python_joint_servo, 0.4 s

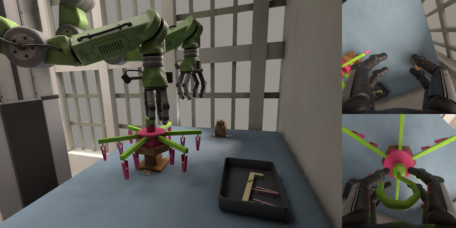R joints -43 28 21 56 131 132 35, 472 164 148, 0 0 -100, -76 65 0, 38, tips 18 -27 147, 18 27 146, -18 27 146, -18 -27 146. L joints 33 -11 70 51 55 -141 -82, 443 430 184, 0 -1 -100, 25 97 0, 52, tips 19 34 147, 18 -34 147, -18 -34 147, -18 34 146. Torso joints 802. Base. Camera 837 -264 283, -57 79 -21, 81 58 -5
right.servo_j([-0.744, 0.481, 0.365, 0.985, 2.295, 2.311, 0.606])
right.gripper.move(0.038)
right.move_thumb(0.018, -0.027, 0.147)
right.move_index(0.018, 0.027, 0.146)
right.move_middle(-0.018, 0.027, 0.146)
right.move_ring(-0.018, -0.027, 0.146)
left.servo_j([0.573, -0.191, 1.213, 0.892, 0.966, -2.469, -1.433])
left.gripper.move(0.052)
left.move_thumb(0.019, 0.034, 0.147)
left.move_index(0.018, -0.034, 0.147)
left.move_middle(-0.018, -0.034, 0.147)
left.move_ring(-0.018, 0.034, 0.146)
torso.move(0.802)
base.move(0.000, 0.000, 0.000)

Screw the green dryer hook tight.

right.servo_j([-0.769, 0.398, 0.502, 0.925, 2.300, 2.304, -0.286])
right.move_middle(-0.018, 0.026, 0.146)
left.move_middle(-0.018, -0.034, 0.146)
